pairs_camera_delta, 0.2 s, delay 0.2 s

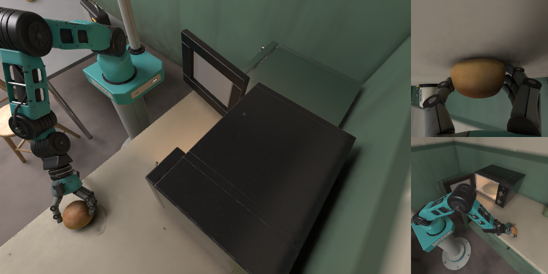R -409 241 652, 22 96 17, 94 -26 23, 82, tips 0 -49 122, 19 48 123, 0 47 123, -19 47 123. Camera 1613, 5 -52 -85

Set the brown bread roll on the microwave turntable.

position x=+0 y=+0 z=+0 grip=-10 thumb thumb_x=+0 thumb_y=+5 thumb_z=+0 index index_x=+0 index_y=-7 index_z=+0 middle middle_x=+0 middle_y=-7 middle_z=+0 ring ring_x=+0 ring_y=-6 ring_z=+0
